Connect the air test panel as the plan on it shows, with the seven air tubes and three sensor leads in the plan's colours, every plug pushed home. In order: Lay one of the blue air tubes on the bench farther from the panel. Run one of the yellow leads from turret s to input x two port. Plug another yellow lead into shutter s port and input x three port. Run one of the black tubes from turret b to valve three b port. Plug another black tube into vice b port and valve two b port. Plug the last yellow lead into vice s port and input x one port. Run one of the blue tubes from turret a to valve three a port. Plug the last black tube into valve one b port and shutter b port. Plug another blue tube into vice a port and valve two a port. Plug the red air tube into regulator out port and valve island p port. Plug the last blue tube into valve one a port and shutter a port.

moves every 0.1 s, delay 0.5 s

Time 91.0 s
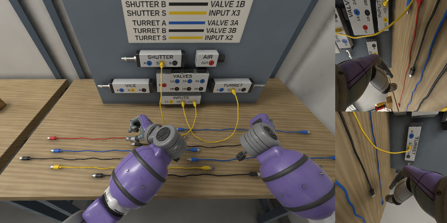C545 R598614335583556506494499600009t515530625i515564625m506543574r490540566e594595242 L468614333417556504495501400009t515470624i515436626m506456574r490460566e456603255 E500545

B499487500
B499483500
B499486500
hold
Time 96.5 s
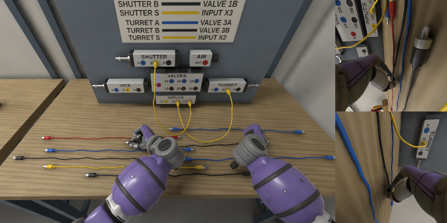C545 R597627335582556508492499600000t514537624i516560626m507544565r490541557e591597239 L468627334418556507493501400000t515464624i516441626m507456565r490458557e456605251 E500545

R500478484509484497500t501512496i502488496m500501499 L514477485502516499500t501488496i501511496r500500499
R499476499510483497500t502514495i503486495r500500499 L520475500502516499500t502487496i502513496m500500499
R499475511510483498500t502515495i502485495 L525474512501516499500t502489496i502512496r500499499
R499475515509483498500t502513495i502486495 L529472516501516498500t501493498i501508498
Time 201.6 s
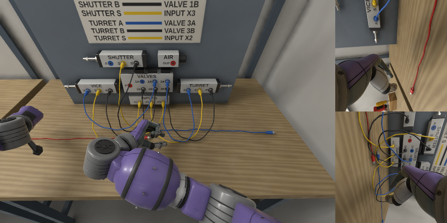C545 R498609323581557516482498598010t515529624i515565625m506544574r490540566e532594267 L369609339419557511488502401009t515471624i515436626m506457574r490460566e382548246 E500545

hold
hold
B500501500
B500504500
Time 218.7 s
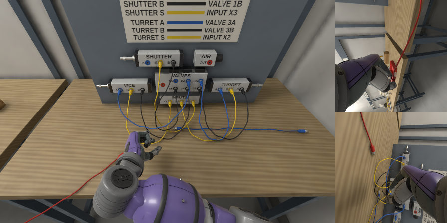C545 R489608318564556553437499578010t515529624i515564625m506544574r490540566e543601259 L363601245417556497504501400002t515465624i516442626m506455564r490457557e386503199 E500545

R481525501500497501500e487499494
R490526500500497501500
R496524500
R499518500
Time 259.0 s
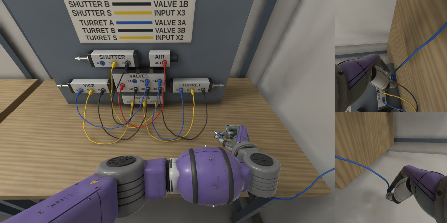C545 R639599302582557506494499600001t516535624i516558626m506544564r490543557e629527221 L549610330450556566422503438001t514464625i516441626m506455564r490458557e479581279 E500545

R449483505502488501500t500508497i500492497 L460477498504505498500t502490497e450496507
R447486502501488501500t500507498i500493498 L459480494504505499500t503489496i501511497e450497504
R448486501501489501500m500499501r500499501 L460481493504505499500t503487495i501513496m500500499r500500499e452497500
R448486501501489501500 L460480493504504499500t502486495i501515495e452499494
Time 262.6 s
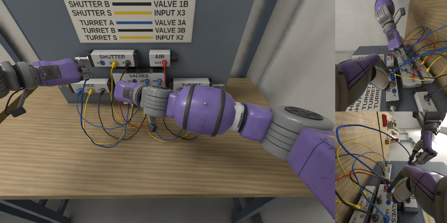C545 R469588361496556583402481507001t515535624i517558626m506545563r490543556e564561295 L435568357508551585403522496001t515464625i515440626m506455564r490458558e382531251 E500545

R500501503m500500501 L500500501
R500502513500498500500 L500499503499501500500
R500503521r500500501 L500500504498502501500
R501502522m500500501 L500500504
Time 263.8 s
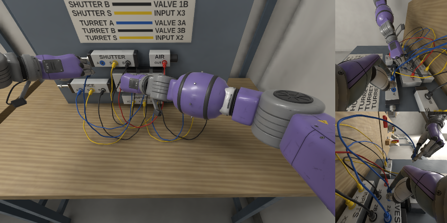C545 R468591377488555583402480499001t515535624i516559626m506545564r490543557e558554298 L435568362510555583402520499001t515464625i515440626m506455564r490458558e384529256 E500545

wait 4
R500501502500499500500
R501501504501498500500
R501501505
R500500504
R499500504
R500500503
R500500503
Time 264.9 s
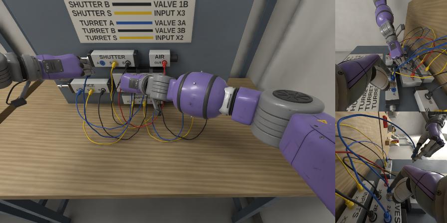C545 R467591377488555583402480498001t515535624i516559626m506545564r490543557e558554298 L435567362510555583402520499001t515464625i515440626m506455564r490458558e384529256 E500545

hold
R501500502
Rt501509497i501491497
Rt502510497i502489496m500500499r500500499
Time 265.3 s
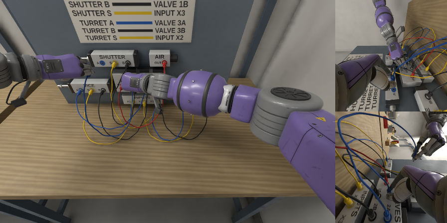C545 R467591379487554583402480497001t515535624i516559626m506545564r490543557e557553299 L435567362510555583402520499001t515464625i515440626m506455564r490458558e384529256 E500545

Rt502512497i502487496
R500500501t502513496i503486496
Rt502518493i503482493
R501500502t503527488i505473487
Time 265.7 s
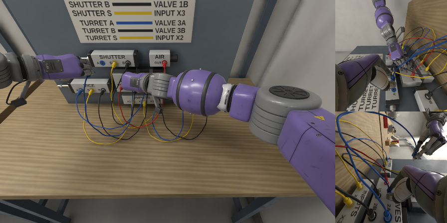C545 R467591380486554583402480497001t515535624i516559626m506545564r490543557e556552299 L435567362510555583402520499001t515464625i515440626m506455564r490458558e384529256 E500545

R501500504t503530486i505470484
R501499505
R502500506i506470485m500500499
R502500506
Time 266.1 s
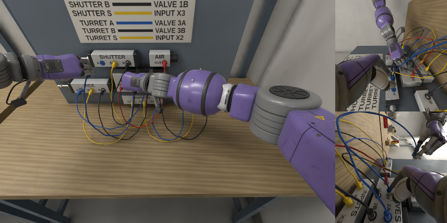C545 R468591380486554583402480497001t516536624i516558626m506545564r490543556e556552299 L435567362510555583402520499001t515464625i515440626m506455564r490458558e384529256 E500545

R502501507
R503501508
R503501509
R503501510
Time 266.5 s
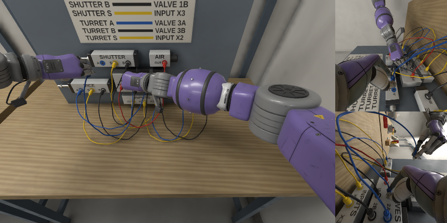C545 R467591380486554583402480497000t516536624i516557626m507545564r490543556e556551299 L435567362510555583402520499001t515464625i515440626m506455564r490458558e384529256 E500545

R503501510500501500500
R503501511
R503501510
hold
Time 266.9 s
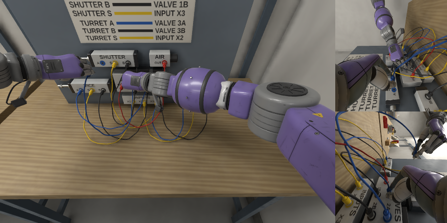C545 R467591381486554583402480496000t516537624i516558626m507545563r490543556e555551300 L435567362510555583402520499001t515464625i515440626m506455564r490458558e384529256 E500545

Ri506468484
hold
hold
R504502505i506469484
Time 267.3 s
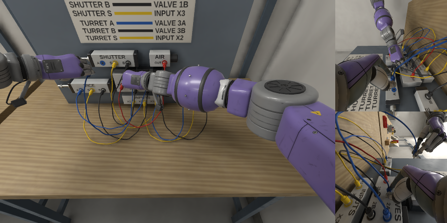C545 R467591383486555583402480496000t517537624i516558626m507545563r490543556e554549300 L435567362510555583402520499001t515464625i515440626m506455564r490458558e384529256 E500545

R504502501t500521491i504477489m500500502r500499502
Rt499505498i501493497m500499507r500498506
R503500501t499494500i500505499r500498508
R503497496t499492501i499506500m500499508r500498507
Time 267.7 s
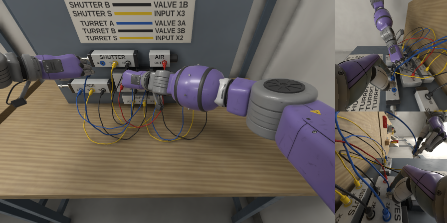C545 R467591383485555583402480496000t517537624i516558626m507545563r490543556e553549300 L435567363510555583402520499001t515464625i515440626m506455564r490458558e384529256 E500545

R504494489t499492501i499505500r500500504
R503490481t499496501i499503500r500500502
R503488476i500501500m500501502 L501500501
R502485470t500501500i500499500 L503502505
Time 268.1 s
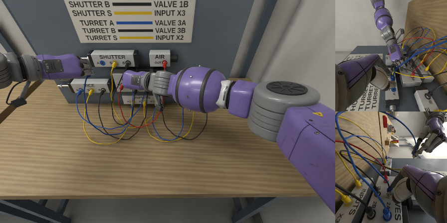C545 R468591382486554583402480496000t516536624i516559626m507544567r490541560e555550299 L435567362510555583402520499001t515464625i515440626m506455564r490458558e384529256 E500545

R501484466 L506504511
R500484463 L508505517
R500483458 L508505521
R500483457 L506504521
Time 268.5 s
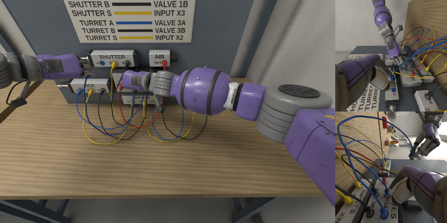C545 R469588376486554583402480497011t515528625i515565626m507543573r490540566e559551299 L435567362510555583402520499001t515464625i515440626m506455564r490458558e384529256 E500545

R500484460e512498497 L504502519
R501485464 L502501515
R504487470 L500500512
R509491477
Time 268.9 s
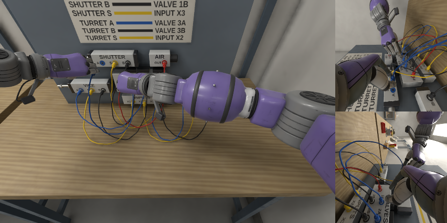C545 R470581362486554583402480497010t515529625i515564626m507544574r490540566e568554297 L437569368510555583402520499001t515464625i515440626m506455564r490458558e386530260 E500545

R514494484 L500500502t500492498i502510497
R515497492
R512499497
R507500500
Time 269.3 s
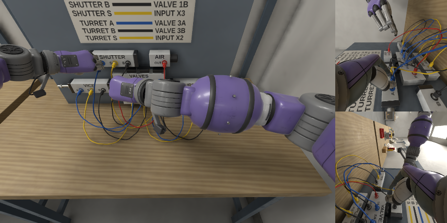C545 R470575345486554583402480497010t515529625i515564626m507544574r490540566e574554295 L439570375510555583402520499001t515464625i515440626m506455564r490458558e391531267 E500545

hold
hold
hold
hold
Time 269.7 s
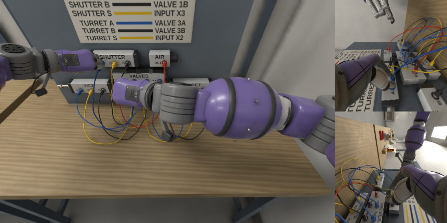C545 R476572339486554583402480497010t515529625i515564626m507544574r490540566e579554293 L439570376510555583402520499001t514464625i516441626m506455565r490458558e391531269 E500545

hold
L500500501
L499500503500501500500t502491497i501509497
L499500506500502500500
L499500506
L500500506
L500500504
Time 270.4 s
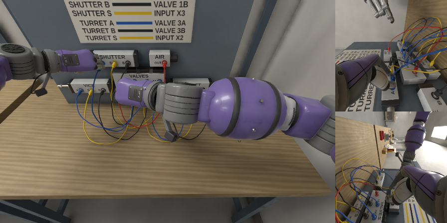C545 R477572339486554583402480497010t515529625i515564626m507544574r490540566e581553292 L439570376510555583402520499001t514464625i516441626m506455565r490458558e391531269 E500545

L500500503
L500500503
hold
L499500501
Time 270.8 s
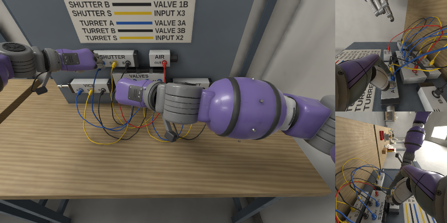C545 R477572339486554583402480497010t515529625i515564626m507544574r490540566e581553292 L438570378511555583402520500001t514464625i516441626m506455565r490458558e393532270 E500545

Lt501490497
Lt501491497
hold
hold
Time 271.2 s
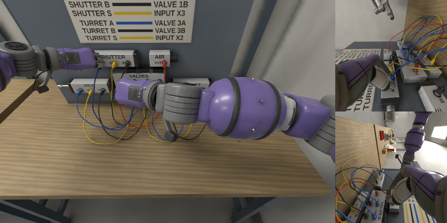C545 R477572339486554583402480497010t515529625i515564626m507544574r490540566e581553292 L438570380511555583402520501001t514464625i516441626m506455565r490458558e394532272 E500545

L500500502t501489497i501510497
L500500504t502485495i502515495
L499500505t502482494i503518494m500500499r500500499
L499500505t502480492i504521492
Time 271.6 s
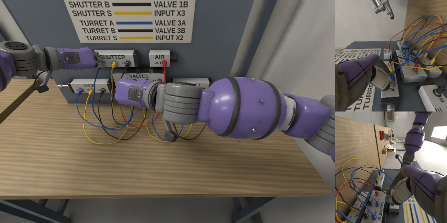C545 R477572339486554583402480497010t515529625i515564626m507544574r490540566e581553292 L438570380511555583402520501001t515464624i516441626m506455565r490458558e394532272 E500545

L499500506t502477491i504524490
L499500506t502474489i504527488m500500499r500499499
L499500507t502472487i503530485
L498501508t503469486i505532484
L498501509
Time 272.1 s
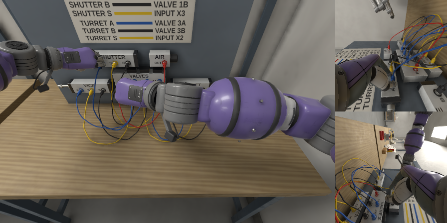C545 R477572339486554583402480497010t515529625i515564626m507544574r490540566e581553293 L438570381512555583402520501000t516463624i516441626m506455565r490458558e394532273 E500545

L498501509t503470486
R500501502 L498500510
L498501509
hold
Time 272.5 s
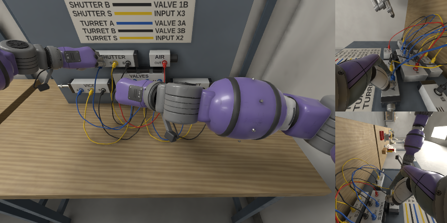C545 R477572339486554583402480497010t515529625i515564626m507544574r490540566e581553293 L438570382512555583402520501000t516462624i516441626m507455563r490457556e395533274 E500545

L498501508501499500500
hold
hold
hold
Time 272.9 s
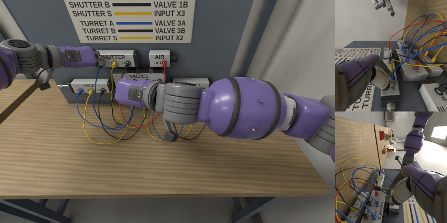C545 R477572339486554583402480497010t515529625i515564626m507544574r490540566e581553293 L438570383512555583402520501000t516462624i516441626m507455563r490457556e396533275 E500545

R508500501 L499500505t502477490i505525489
R516499500 L499500501t500492497i501509497
R523498499 Lt500501500i500499500
R528496497 L499499501t500501500i500499500
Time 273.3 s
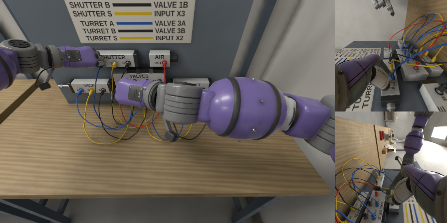C545 R477572340486554583402480497010t515529625i515564626m507544574r490540566e581553293 L438570383513555583402520502000t516462624i516441626m507455563r490457556e396533276 E500545

R533495496 L499497496t500502500i500499500
R537495496e535486480 L498494489t500502500i500499500
R544494495 L498491483t500505500i499496499m500500502r500501501
R548493494 L498489478t499505500i499496499m500500504r500501505
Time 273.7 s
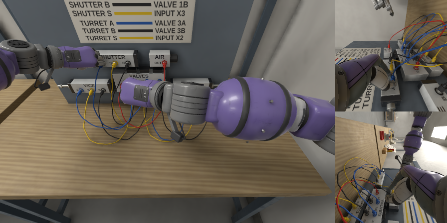C545 R481572339486554583402480497010t515529625i515564626m507544574r490540566e584553291 L438570383512555583402520501000t516463624i515440626m507455563r490457556e396533274 E500545

R550494493 L499488474i500498499m500501504r500501505
R549494493 L500488471m500503505r500501505
R549493494 L501489466m500501505r500501505
R550493494 L502489462m500500503r500501504
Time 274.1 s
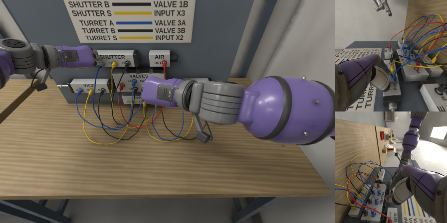C545 R494570337486554583402480497010t515529625i515564626m507544574r490540566e597549284 L438569381512554583402520501004t516465624i515438626m507455563r490457556e394532272 E500545

R552493494 L502489458m500500502r500501503
R550494494 L502491457m500500502
R543495495 L502493462
R537495496 L501495469m500500502
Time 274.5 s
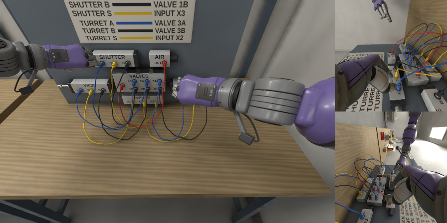C545 R515567334486554583402480497010t515529625i515564626m507544574r490540566e614542269 L437564370511554583402520500009t516470624i515435625m507457568r490458561e387528262 E500545

R535495497 L500496472m499499502
R537495497 L499496470
R538495495 L499497468
R534495495 L499498471
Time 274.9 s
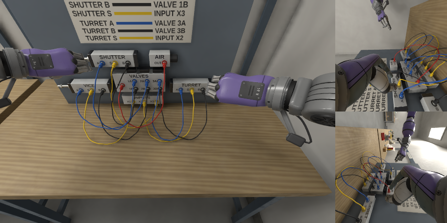C545 R538564332486554583402480497010t515529625i515564626m507544574r490540566e625534250 L438559351511554583402520500009t515470624i515435625m507457572r490460566e381527247 E500545

R530496496 L498500475
R524497497 L498501480
R519497498 L498502484
R510498499
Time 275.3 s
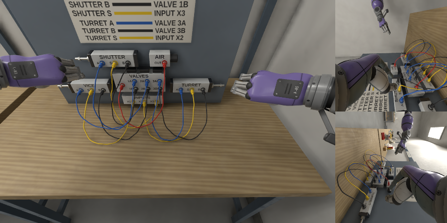C545 R554562330486554583402480497010t515529625i515564626m507544574r490540566e629532236 L438557338511554583402520501009t515470624i515435625m506457574r490460566e378529235 E500545

L499501498
hold
hold
hold
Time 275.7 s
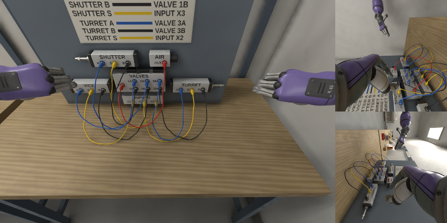C545 R566560328486554583402480497010t515529625i515564626m507544574r490540566e630533226 L437557328511554583402520501009t515470624i515435625m506457574r490460566e377534224 E500545

hold
hold
hold
hold
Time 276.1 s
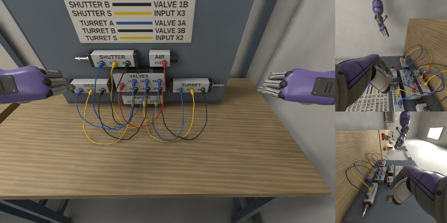C545 R567560328486554583402480497010t515529625i515564626m507544574r490540566e630533225 L437558327512554583402520501009t515470624i515435625m506457574r490460566e377535222 E500545

hold
hold
hold
hold
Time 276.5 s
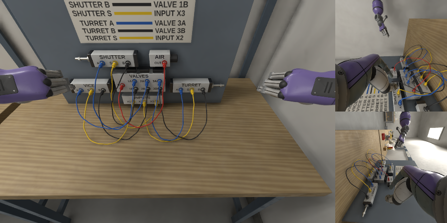C545 R567560328486554583402480497010t515529625i515564626m507544574r490540566e630533225 L437558327512554583402520501009t515470624i515435625m506457574r490460566e377535222 E500545

hold
hold
hold
hold
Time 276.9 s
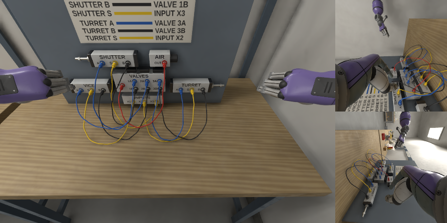C545 R567560328486554583402480497010t515529625i515564626m507544574r490540566e630533225 L437558327512554583402520501009t515470624i515435625m506457574r490460566e377535222 E500545

done
